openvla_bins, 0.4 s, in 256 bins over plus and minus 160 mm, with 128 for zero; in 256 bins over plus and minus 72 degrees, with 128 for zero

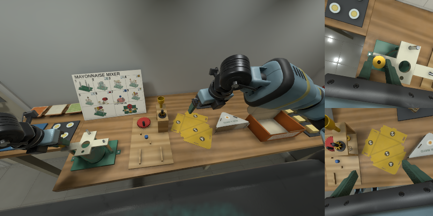R 178 1 475, -7 45 89, 97 -18 17, 109. L -424 151 455, -8 45 89, 98 -13 15, 29. Base. Head -8 44. Camera 580, 0 -72 -69

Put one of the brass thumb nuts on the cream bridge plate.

128 128 128 128 128 128 252 128 133 133 128 128 128 41 128 128 128 128 128
